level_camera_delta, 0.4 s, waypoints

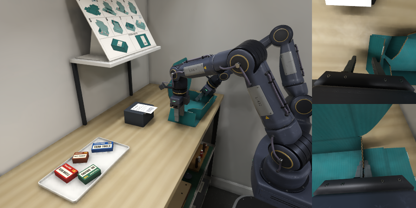R 252 505 1171, -51 81 29, 50 0 87, 2. L 107 472 883, 3 100 6, 49 -7 87, 47. Base. Camera 528, -1 42 91, 100 1 0

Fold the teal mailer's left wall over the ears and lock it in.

R500506500500500500498 L492542487496500502501 B500500500
